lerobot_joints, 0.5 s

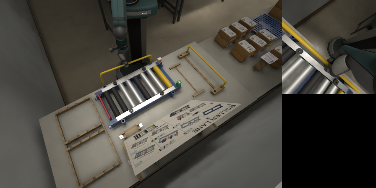R joints 5 33 113 33 146, 540 -34 157, 53 29 -80, -69 -39 -61, 0, tips 16 41 122, 20 52 125, 5 52 123. Torso joints 742. Base. Camera 1121 65 902, -44 -1 -90, 3 100 -3
{"j1.pos": 4.8, "j2.pos": 33.4, "j3.pos": 113.4, "j4.pos": 32.9, "j5.pos": 146.1, "grip.pos": 0, "thumb_x.pos": 16.1, "thumb_y.pos": 41.4, "thumb_z.pos": 121.8, "index_x.pos": 20.4, "index_y.pos": 52.4, "index_z.pos": 125.5, "middle_x.pos": 4.7, "middle_y.pos": 52.4, "middle_z.pos": 123.5, "t1.pos": 742.0, "forward.pos": 0.0, "left.pos": 0.0, "turn_left.pos": 0.0}

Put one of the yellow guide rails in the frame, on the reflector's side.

{"j1.pos": 5.4, "j2.pos": 34.9, "j3.pos": 112.7, "j4.pos": 32.1, "j5.pos": 146.0, "grip.pos": 0, "thumb_x.pos": 17.6, "thumb_y.pos": 45.7, "thumb_z.pos": 120.4, "index_x.pos": 20.8, "index_y.pos": 48.0, "index_z.pos": 124.4, "middle_x.pos": 4.3, "middle_y.pos": 51.9, "middle_z.pos": 123.0, "t1.pos": 742.1, "forward.pos": 0.0, "left.pos": 0.0, "turn_left.pos": 0.0}
